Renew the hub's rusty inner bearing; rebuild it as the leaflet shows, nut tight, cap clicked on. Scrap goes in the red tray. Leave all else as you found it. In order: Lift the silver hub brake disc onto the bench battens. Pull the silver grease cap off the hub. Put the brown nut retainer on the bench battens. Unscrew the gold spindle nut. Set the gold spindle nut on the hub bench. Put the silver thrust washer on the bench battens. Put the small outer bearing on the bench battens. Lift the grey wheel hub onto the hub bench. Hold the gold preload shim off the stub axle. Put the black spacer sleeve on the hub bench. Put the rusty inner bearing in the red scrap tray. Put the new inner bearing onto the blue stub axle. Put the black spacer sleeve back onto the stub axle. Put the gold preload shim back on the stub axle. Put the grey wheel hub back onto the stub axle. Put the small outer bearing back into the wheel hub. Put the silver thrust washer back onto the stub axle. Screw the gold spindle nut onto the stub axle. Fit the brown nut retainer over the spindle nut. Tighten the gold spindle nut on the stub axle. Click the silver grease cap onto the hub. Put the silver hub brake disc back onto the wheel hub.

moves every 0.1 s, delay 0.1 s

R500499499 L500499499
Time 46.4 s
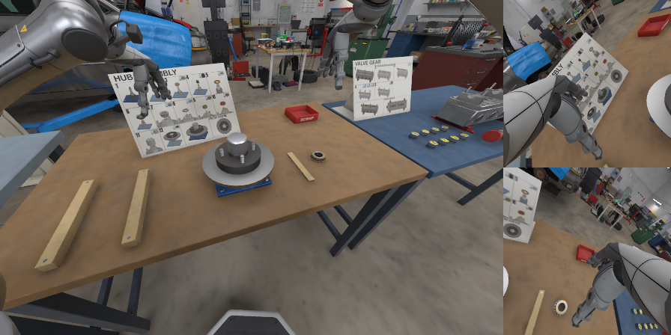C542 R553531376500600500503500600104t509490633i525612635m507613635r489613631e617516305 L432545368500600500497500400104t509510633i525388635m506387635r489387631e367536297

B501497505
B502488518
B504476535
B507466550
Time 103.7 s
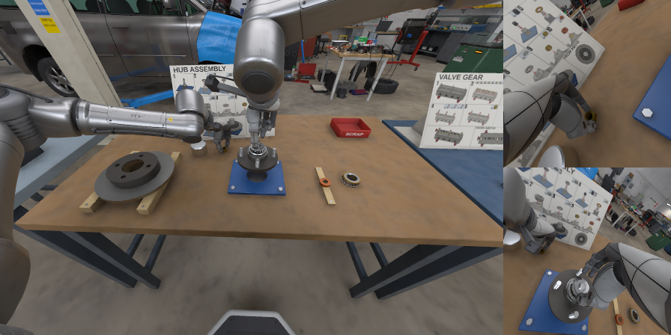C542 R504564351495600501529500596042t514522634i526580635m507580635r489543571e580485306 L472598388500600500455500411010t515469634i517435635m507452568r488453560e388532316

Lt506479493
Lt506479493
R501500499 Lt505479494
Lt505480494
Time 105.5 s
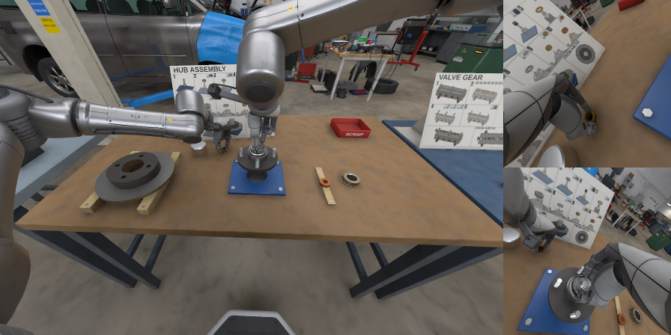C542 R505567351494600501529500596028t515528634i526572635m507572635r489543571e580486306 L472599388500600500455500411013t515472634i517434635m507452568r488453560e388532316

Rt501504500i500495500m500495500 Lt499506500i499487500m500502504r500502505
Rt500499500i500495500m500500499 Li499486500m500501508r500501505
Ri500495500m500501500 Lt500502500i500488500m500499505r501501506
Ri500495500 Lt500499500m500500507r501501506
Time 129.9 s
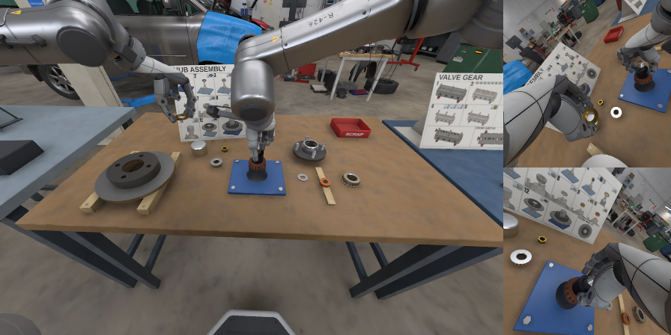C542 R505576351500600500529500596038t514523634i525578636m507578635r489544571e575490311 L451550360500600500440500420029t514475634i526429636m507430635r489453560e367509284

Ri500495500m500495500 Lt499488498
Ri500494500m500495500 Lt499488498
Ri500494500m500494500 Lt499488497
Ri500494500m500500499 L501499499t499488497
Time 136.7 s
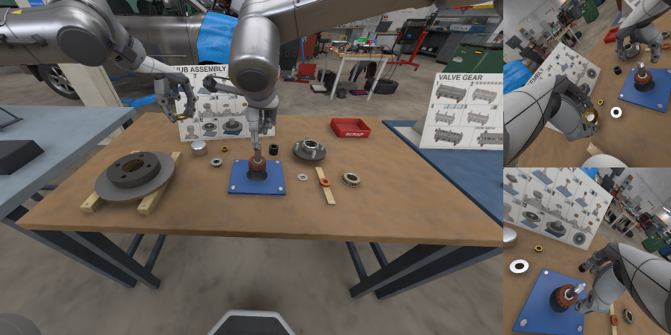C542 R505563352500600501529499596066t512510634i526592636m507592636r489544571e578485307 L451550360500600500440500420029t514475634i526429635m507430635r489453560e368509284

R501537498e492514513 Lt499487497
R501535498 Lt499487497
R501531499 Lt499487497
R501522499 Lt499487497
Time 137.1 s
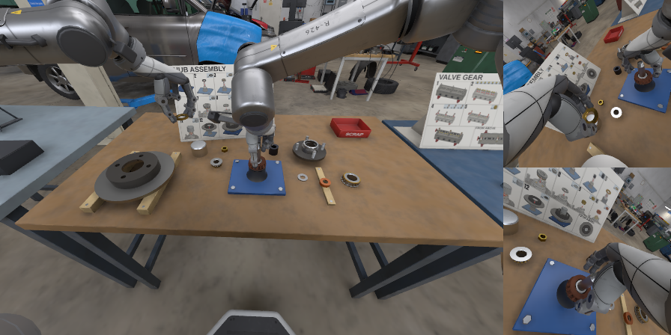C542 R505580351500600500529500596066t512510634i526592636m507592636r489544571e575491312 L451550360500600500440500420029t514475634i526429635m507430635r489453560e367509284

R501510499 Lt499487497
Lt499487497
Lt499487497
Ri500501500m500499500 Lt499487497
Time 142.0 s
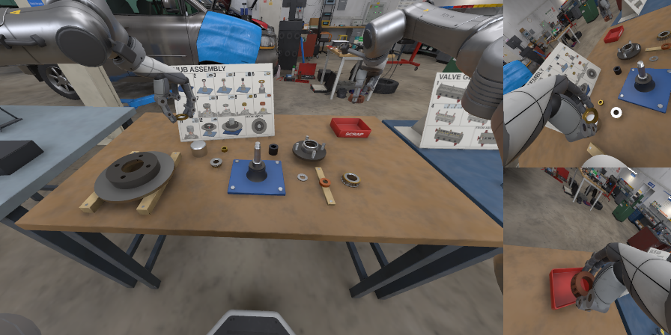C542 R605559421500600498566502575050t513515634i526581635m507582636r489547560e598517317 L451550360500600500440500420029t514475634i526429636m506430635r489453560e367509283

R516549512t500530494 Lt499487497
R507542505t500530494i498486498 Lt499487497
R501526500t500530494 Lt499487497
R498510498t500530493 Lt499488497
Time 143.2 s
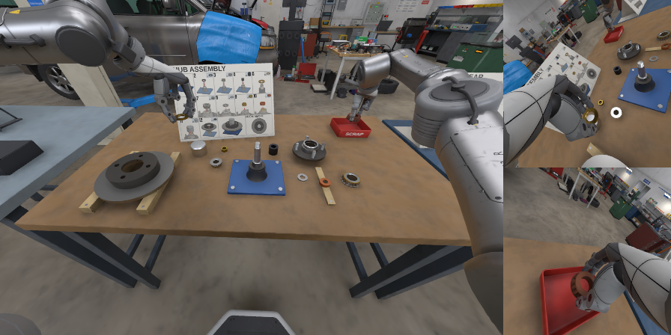C542 R616584429500600500569500572050t513515634i526581636m507582636r489547560e594533323 L451550359500600500440500420029t514475634i526429636m506430635r489453560e367509283

R499531497t499530494 Lt498488498m501504499
R499527497t499530494 Lt498488498
R500516498t499530494 Lt498488498
R499506497t499530494 Lt498488497
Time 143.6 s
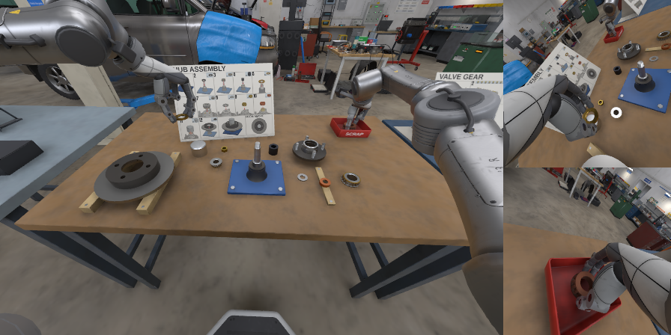C542 R616596429500600500569500572050t513515634i526581636m507582635r489547560e596538323 L451550359500600500440500420029t514475634i526429636m507430636r489453560e367509283

Rt499530493 Lt499488497
Rt499530493m500485496 Lt499488497
Rt499530493 Lt499488497
R500500498t499521496i499490498m500489497 Lt499488497
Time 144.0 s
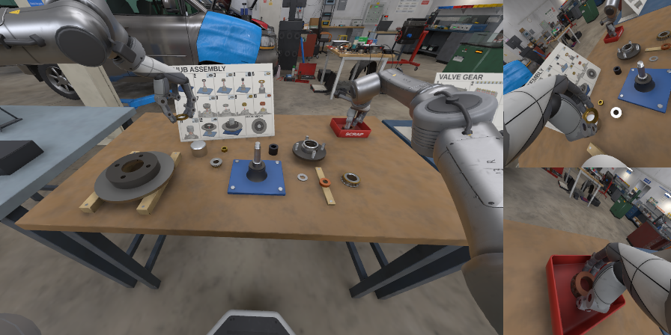C542 R616598429500600500569499572050t513515634i526580636m507581635r489547560e597539323 L451550359500600500440500420029t514475634i526429636m507429636r489453560e367509283

Rt499506500i500497500m500497500 Lt499488497
Rt500499500i500501500m500501500 Lt499488498
Lt499488498
Rt500501500i500502500m500502500 Lt499488498m499505498
Rt500501500i500502500 Lt499488497
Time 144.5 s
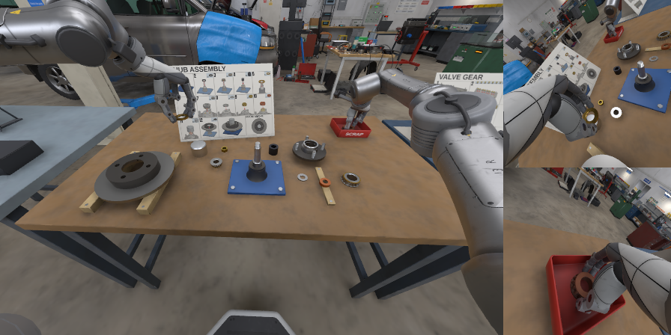C542 R616598429500600500569499572053t512512634i526581636m507582635r489547560e596539323 L451550360500600500440500420029t514475634i526429636m507429636r489453560e367509283

Rt500498500i500505500m500504500 Lt499488497
Rt499495500i499511500m500509500r500498503 Lt499488497
Rt499494500i499513500m500512500r500499505 Lt499488498
Rt499496500i499511500m500510500r500499506 Lt499488498
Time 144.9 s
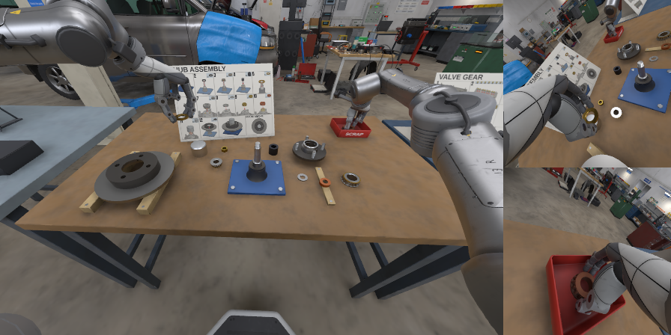C542 R616598429500600500569499572059t512511634i526586636m507586635r489547561e596539323 L451550360500600500440500420029t514475634i526429636m506430636r489453560e367509283

R500495498t500501500i500507499m500507500r500499506 Lt499488498m500504499
R500477498t500503500i500501500m500502500r500498506 Lt499488498i499507498
R498460495t500508500i500497500m500496500 Lt499488497
R493459483500498500500t501517499i500491500m500489499r500499500 Lt499488497m500504498
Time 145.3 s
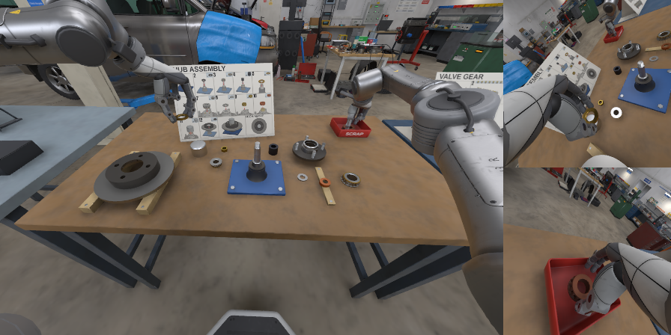C542 R616592429500600500569500572071t512509634i525596635m507596635r489544570e596537323 L451550359500600500440500420029t514475634i526429636m506430636r489453560e367509283

R489470470500496500500t502527496i499486500m500484498r500500497 Lt499487497
R485483456499493500500t499495500i501500500m500501500r500500501e541462466 Lt499488497
R480493445499491501500t498490501i501500500m500502501e541463460 Lt499488498
R476499439499490501500t497483501i501505500m500508501e538471460 Lt499488498
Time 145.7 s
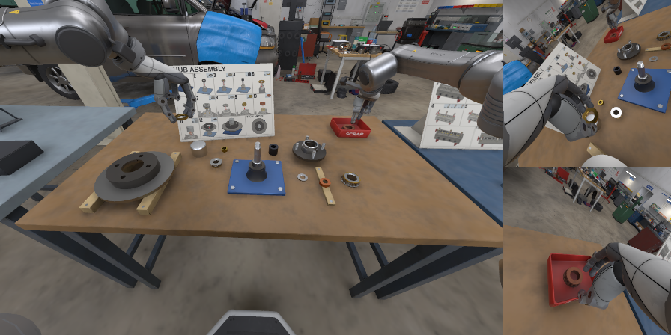C542 R610582416501600501564499577049t514522634i525588636m507586634r489544570e609522312 L451550359500600500440500420029t514475634i526429636m506430635r489453560e367509283

R476500439499490501500t499493500i500502500 Lt499488498m500504499
R476499440498490501500 Lt499487497
R476500440498490501500 Lt499487497
R476500440498490501500t500499500i500501500 Lt499488497
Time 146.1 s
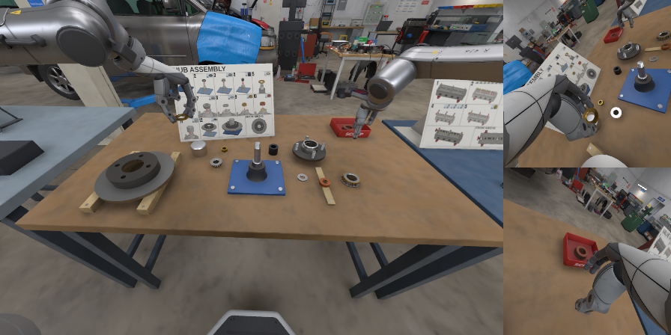C542 R600582391501600502552498585064t512511634i526591635m507591635r489544571e625511294 L451550360500600500440500420029t514475634i526429636m507430635r489453560e367509284

R476500440498490501500 Lt499488497
R476499440498490501500e516493469 Lt499488497i498508498
R476500440498490501500 Lt499488498
R477504442498490500500 Lt499488498
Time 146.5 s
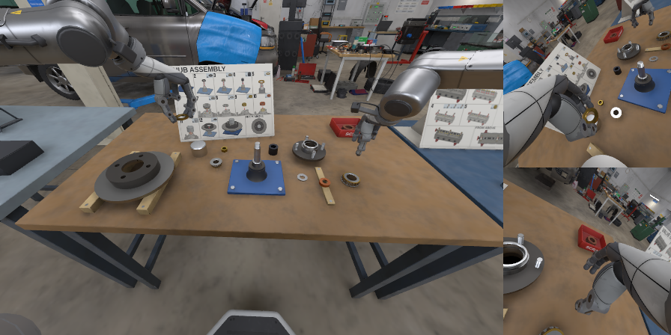C542 R591582366500600502539498592065t512510634i526592635m507591635r489544571e634507279 L451550360500600500440500420029t514475634i526429636m507429636r489453560e367509284

R478509446498491500500 Lt499488498i499508498
R485517461498494500500 Lt499488497
R492524479499497501500 Lt499488497
R497519492 Lt499488497
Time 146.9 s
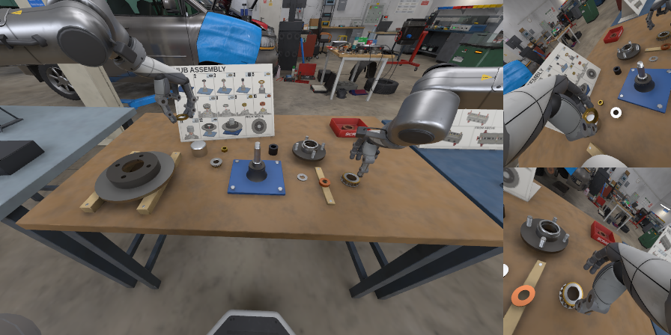C542 R583587348501600501529499596065t512510634i526592635m507591635r489544571e639508270 L451550360500600500440500420029t514475634i526429636m507430636r489453560e367509284

R499508497499499500500 Lt499488498
Lt499488498
Lt499488498
Lt499487497
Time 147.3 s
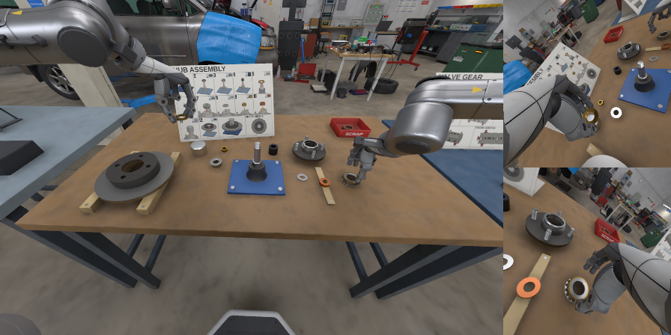C542 R583591347500600500528500596065t512510634i526592635m507591635r489544571e639509270 L451550360500600500440500420029t514475634i526429636m507430636r489453560e367509284

Lt499487497
R499499500 Lt499488497
R498499499 Lt498488497
Lt498488497
Lt498488498
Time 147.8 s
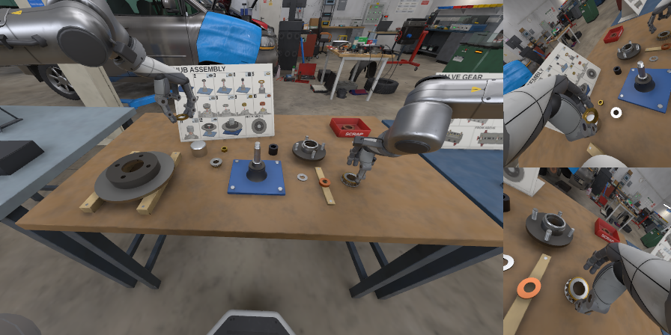C542 R583590347500600500528500596065t512510634i526592635m507591635r489544571e639509271 L451550360500600500440500420029t514475634i526429636m507430636r489453560e367509284

Lt498488498
Lt498488498
R500503499 Lt498487497
R500511498e497500506 Lt498487497
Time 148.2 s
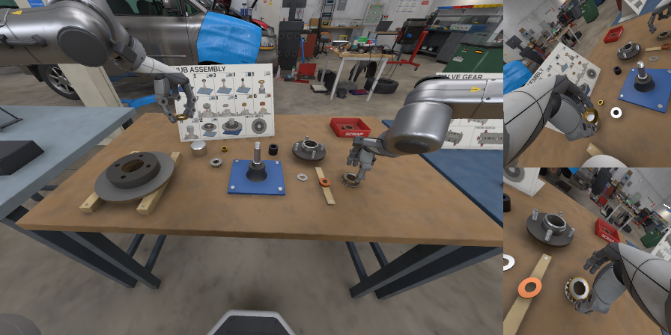C542 R582590347500600500528500596065t512510634i526592635m507591635r489544571e639509271 L451550360500600500440500420029t514475634i526429636m507430636r489453560e367509284

R500517498 Lt498487497
R500518499 Lt498488497
R500515499 Lt498488497
R500508499 Lt498488497
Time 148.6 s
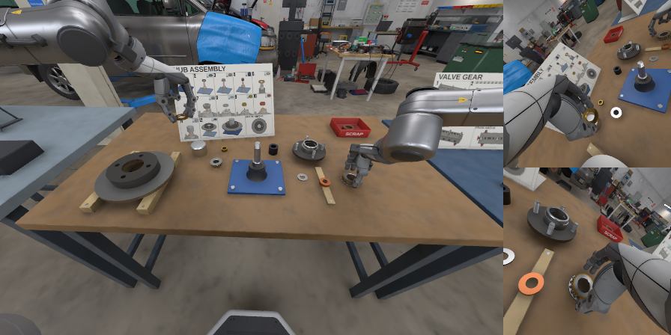C542 R582595346500600500528500596065t512510634i526592635m507591635r489544571e639510273 L451550360500600500440500420029t514475634i526429636m507430636r489453560e367509284

Lt498488497
Lt498488497
Lt498488498
Rt501503500i500497500m500497500 Lt498488498
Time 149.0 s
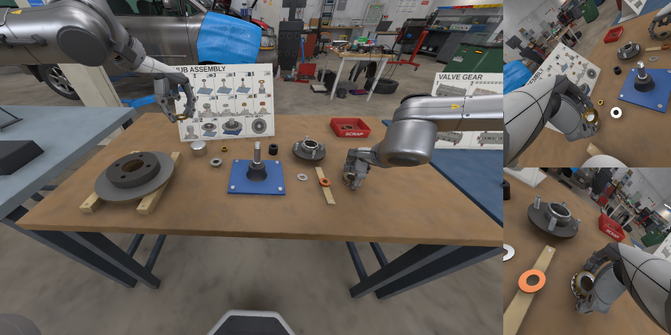C542 R582599346500600500528500596065t512510634i526592635m507591635r489544571e638511274 L451550360500600500440500420029t514475634i526429636m507430636r489453560e367509284

Rt501505500i500495500m500495500 Lt498488498
Lt498487497
Rt501505500i500495500m500495500 Lt498487497
Rt501504500i500495500m500496500 Lt498487497
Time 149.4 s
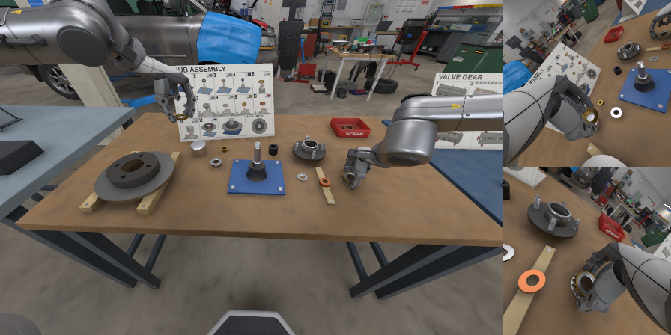C542 R583599346500600500528500596057t513514634i526588635m507587635r489544571e638511274 L451550360500600500440500420029t514475634i526429636m507430636r489453560e367509284

Rt500499500i500495500m500496500 Lt498488497
Ri500495500m500501500 Lt498488497
Ri500495500m500501500 Lt498488497
Ri500495500 Lt498488497
Rt500505500i499498500m500498500 Lt498488498
Rt501516499i499493499m500493499r500500498 Lt498488498
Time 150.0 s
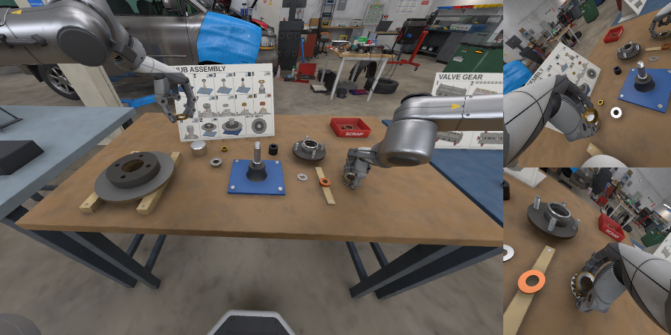C542 R583598347500600500528500596055t512513634i526582636m507585635r489544571e638511274 L451550360500600500440500420029t514475634i526429636m507430636r489453560e367509284

Rt502527495i498488497m500488497r500500497 Lt498488498
Rt502529494i499485497m500487497r500500497 Lt498487497
R500500499t502530493i498483496m500485496r500500497 Lt498487497
Rt502529494i498483497r500500497 Lt498487497
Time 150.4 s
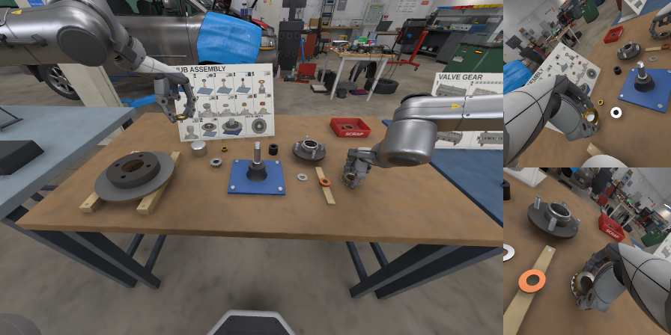C542 R582599346500600500528500596050t513517634i526582635m507583635r489544569e639511274 L451550360500600500440500420029t514475634i526429636m507430636r489453560e367509284

Rt502529494r500500497 Lt498488497
Rt502529494r500500497 Lt498488497
R500497499t502529493r500501497 Lt498488497
R500491499t502529493r500501497 Lt498488497
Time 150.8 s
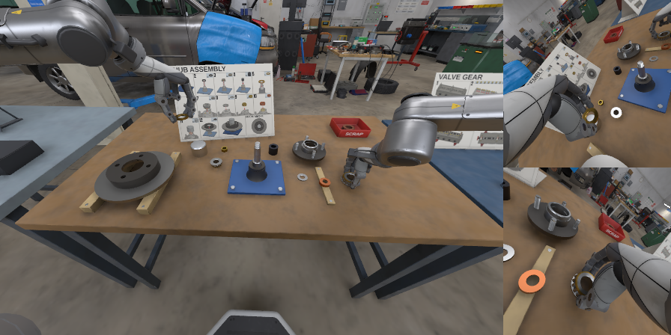C542 R582598346500600500528500596049t513517634i526581635m507583635r489544565e638511274 L451550360500600500440500420029t514475634i526429636m507430636r489453560e367509284

R499478499t502530493r500501497 Lt498488498
R497463499t502529494i498485497r500501498 Lt498488498
R492450499t501522494i499490497m499488497 Lt498488498
R484441501t499511497i500492499m499491499r500502499e493480495 Lt498487497
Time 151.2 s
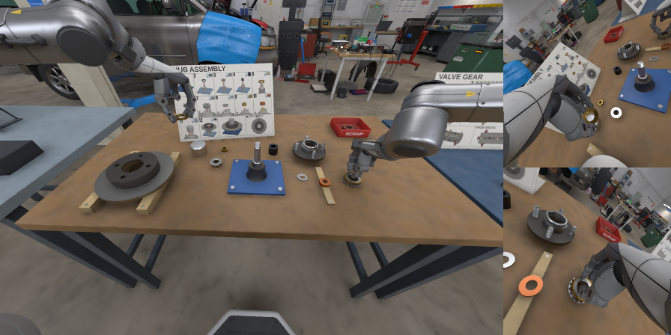C542 R582590346500600500528500596011t517541629i524566633m507570632r489545561e639509270 L451550360500600500440500420029t514475634i526429636m507430635r489453560e367509284

R474440501t497483506i502508503m500507504r500498507e485476505 Lt498487497
R477461501t497484507i502507504m501506505r500497511 Lt498487497
R488485500t498489506i501503503m501503504 Lt498488497
Rt500502502 Lt498488497
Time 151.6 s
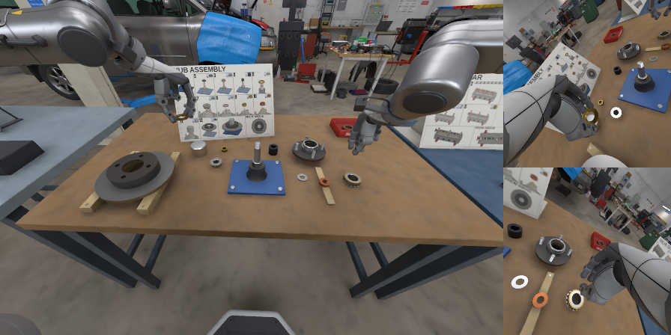C542 R574569347500600500528499596019t516535633i525569635m506571635r489544567e635501270 L451550360500600500440500420029t514475634i526429636m507430636r489453560e367509284

Rt501506500i500494499m500494499 Lt498488497
Rt501507500i500493500m500494500 Lt498488497
Rt501506500i500494500m500494500 Lt498488497
Ri500495500m500495500 Lt498488498
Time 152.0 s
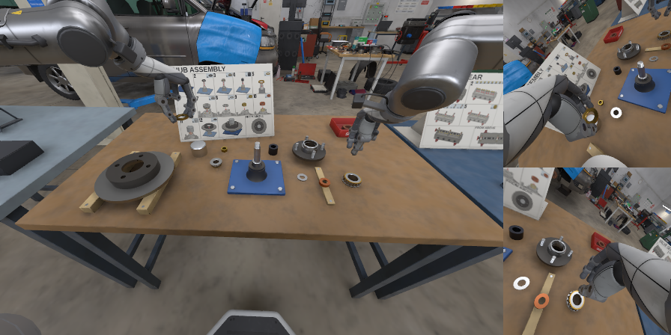C542 R573569347500600500528500596010t516538635i526564635m507566635r489543572e635501271 L451550360500600500440500420029t514475634i526429636m507430636r489453560e367509284

R500499499t501505500i500494500m500494500 Lt498488498
R501500499t500498500i500502500m500499500 Lt498488498
R504507499t499493500i500506500m500505500 Lt498487497m500503499
R507516498t498489499i500511499m500509499 Lt498487497
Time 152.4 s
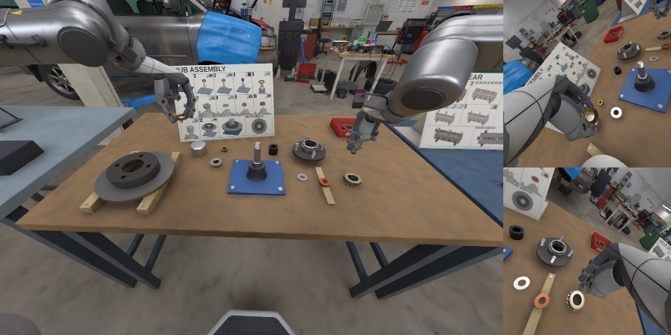C542 R574569347500600500528500596000t517543635i526558636m507560636r489543572e635501271 L451550360500600500440500420029t514475634i526429636m507430635r489453560e367509284

R509520498t498488500i500512500m500511500 Lt498487497
R509520498t498489500i500512500m500511500 Lt498488497
R509520498t498489500i500511500m500511500 Lt498488497
R509520498t498489500i500511500m500511500 Lt498488497
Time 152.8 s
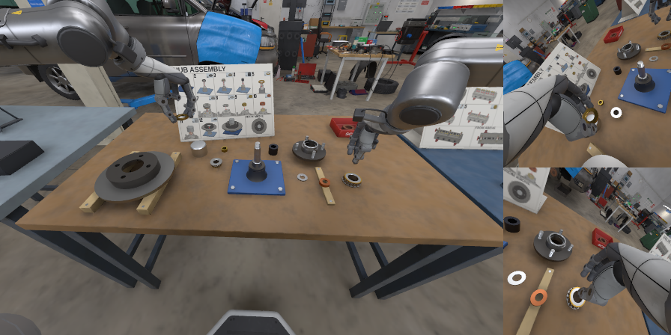C542 R577576347500600500528500596026t515530635i526572636m507572635r489543572e637504270 L451550360500600500440500420029t514475634i526429636m507429636r489453560e367509284

R510520498t498489500i500511500m500511500 Lt498488498
R510520498t498489499i500511500m500511500 Lt498488498
R509520498t498490499i500509500m500509500 Lt498488498
R508518498i500506500m500506500 Lt498487497
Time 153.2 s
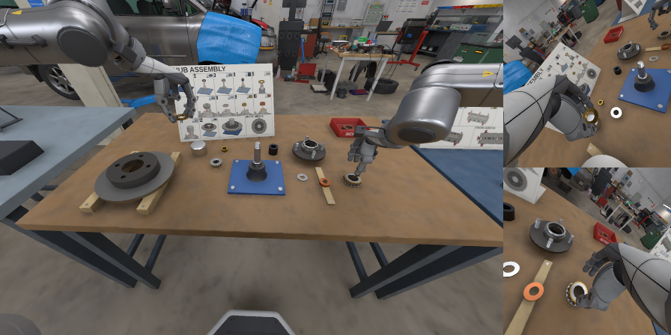C542 R581585346500600500528500596053t513517634i526586636m507586635r489543572e639507270 L451550360500600500440500420029t514475634i526429636m507429636r489453560e367509284

R505511498 Lt498487497
Rt500499500 Lt498488497
Lt498488497
Lt498488497
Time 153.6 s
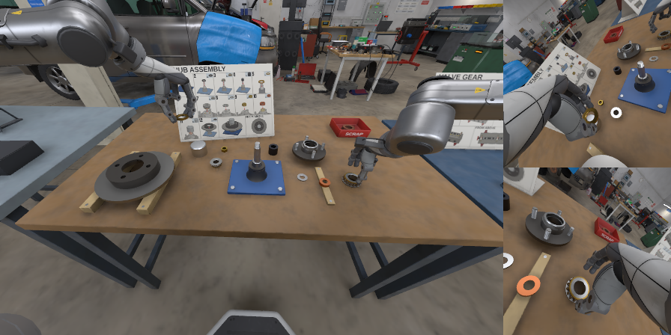C542 R583590346500600500528500596066t512510634i526592636m507592635r489543572e640510270 L451550360500600500440500420029t514475634i526429636m507429636r489453560e367509284

R500501500e497497503 Lt498488497
R501508499 Lt498488497
R501514498 Lt498488498
R501518498 Lt498488498
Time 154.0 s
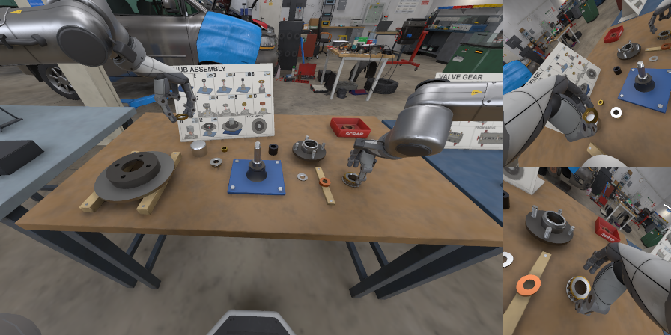C542 R583593346500600500528500596066t512510634i526592636m507592635r489543572e639509270 L451550360500600500440500420029t514475634i526429636m507429636r489453560e367509284

R500517499 Lt498488498
R500511499 Lt498488497
Lt498488497
Lt498488497
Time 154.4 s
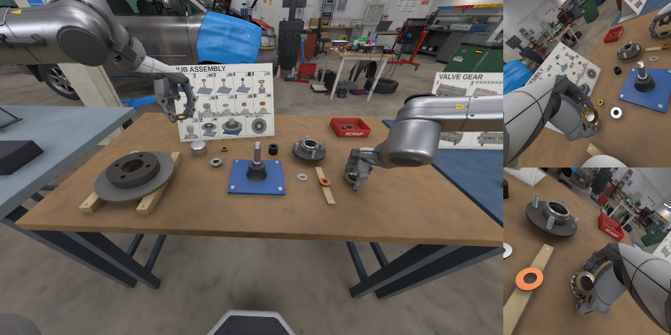C542 R584598346500600500528500596065t512510634i526592636m507591635r489543572e639511273 L451550360500600500440500420029t514475634i526429636m507429636r489453560e367509284

Lt498488497
Rt500503500i500499500m500498500 Lt498488497
Rt501506500i500495500m500495500 Lt498488498
Lt498488498
Rt501505500i500495500m500495500 Lt498488498
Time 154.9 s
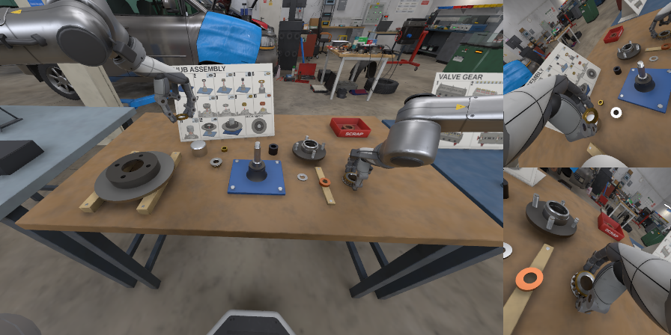C542 R584598346500600500528500596059t513514634i526589636m507589635r489543572e639511273 L451550360500600500440500420029t514475634i526429636m507429636r489453560e367509284

Rt501504500i500495500m500495500 Lt498488497
Rt500499500i500495500m500495500 Lt498488497
Ri500495500m499500500 Lt498488497
Rt500505500i500498500m500498500r500501499 Lt498488497
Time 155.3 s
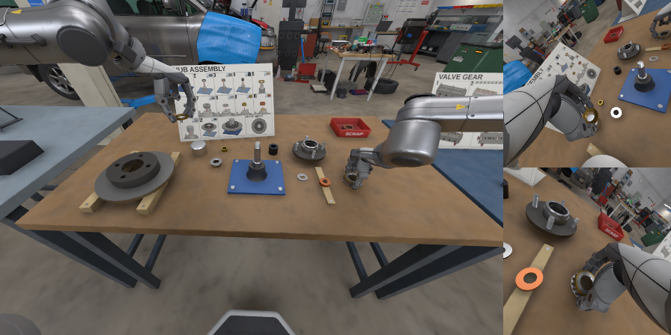C542 R584598346500600500528500596053t513515634i526584636m507585635r489543572e639511273 L451550360500600500440500420029t514475634i526429636m507429636r489453560e367509284

Rt501519498i499494499m500494498r500500497 Lt498488498
Rt502529495i499489498m500488497r500500497 Lt498488498
Rt502530493i498487497m499486496r500500497 Lt498488498
Rt502530493i498485497m499485496r500500497 Lt498488497
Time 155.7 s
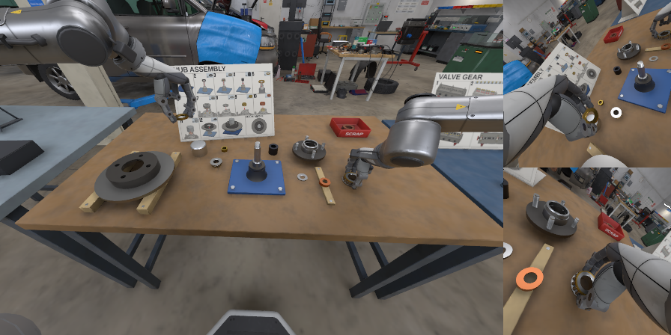C542 R584598346500600500528500596050t513517634i526583636m507584635r489543569e639511273 L451550360500600500440500420029t514475634i526429636m507429636r489453560e367509284

Rt502529493m500484496r500500497 Lt498488497
Rt502529493r500500497 Lt498488497
Rt502529493r500501497 Lt498488497
R500499499t502529493r500501497 Lt498488497
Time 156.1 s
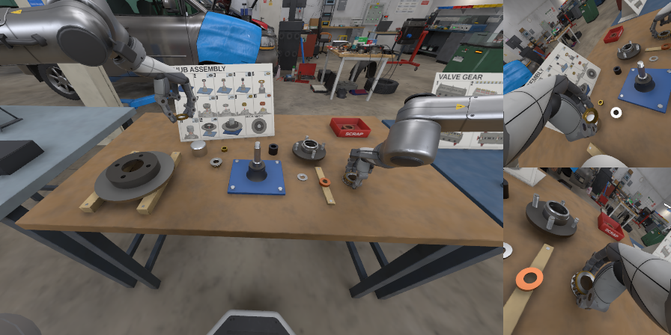C542 R584598346500600500528500596049t513518634i526583635m507584635r489543565e639511273 L451550360500600500440500420029t514475634i526429636m507429636r489453560e367509284

R500493499t502529493r500501497 Lt498488497
R499484499t502529493r500501497 Lt498488498
R498469499t502529493 Lt498488498
R495454499t502529493r500501499 Lt498488498
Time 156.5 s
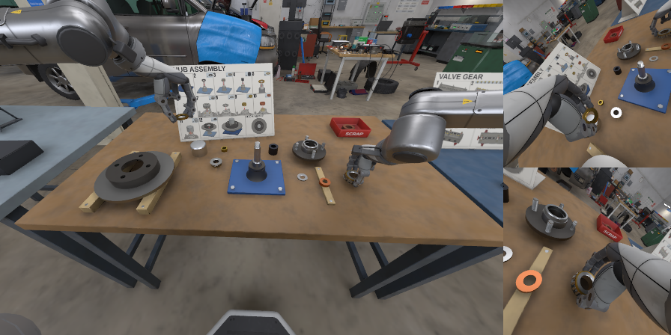C542 R583594346500600500528500596049t513518634i526583635m507584635r489545561e639510271 L451550360500600500440500420029t514475634i526429636m507429636r489453560e367509284

R488442500t502529493r500502499e494482493 Lt498488497
R478438501t502529493e488477501 Lt498488497
R464441502t502529493e480474514 Lt498488497
R452450502t502529493m499485496e472473526 Lt498488497
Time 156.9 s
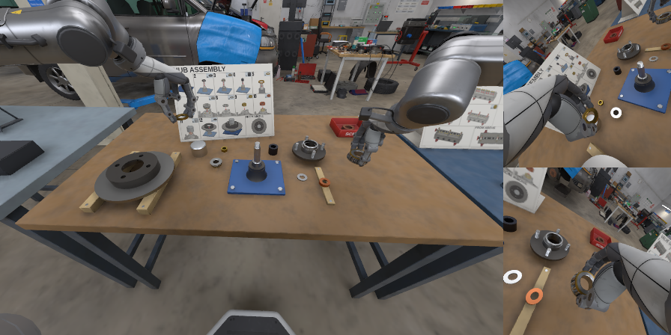C542 R577571346500600501528499596049t513518634i526582635m507583635r489547560e638504268 L451550360500600500440500420029t514475634i526429636m507429636r489453560e367509284

R441463504t502529493e462471536 Lt498488498
R434476504t502529493e454472541 Lt498488498
R431487503t502529493e448476543 Lt498488498
R430493503t502529493e444480542 Lt498488497
